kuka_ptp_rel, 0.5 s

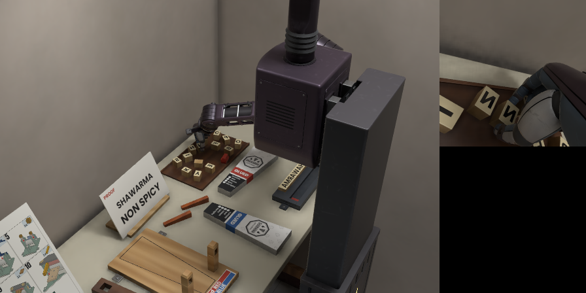R joints 22 29 -33 66 2 -55 67, 523 -303 31, -1 0 -100, 80 -60 0, 15, tips 13 20 105, 13 59 105, 5 37 62, -8 34 56, -18 33 50. Torso joints 841. Base. Camera -364 965 1151, 43 -68 -59, -85 -53 -1

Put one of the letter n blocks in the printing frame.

PTP_REL {A1 -6.39, A2 8.29, A3 2.37, A4 17.56, A5 5.74, A6 -7.10, A7 -2.38}
GRIP(0.0)
SET_thumb({thumb_x 1.0, thumb_y 11.2, thumb_z -2.9})
SET_index({index_x 2.0, index_y -11.6, index_z -2.9})
SET_middle({middle_x -0.1, middle_y -0.1, middle_z -3.3})
SET_ring({ring_x 0.0, ring_y -0.1, ring_z -2.0})
SET_little({little_x -0.4, little_y 0.8, little_z -2.1})
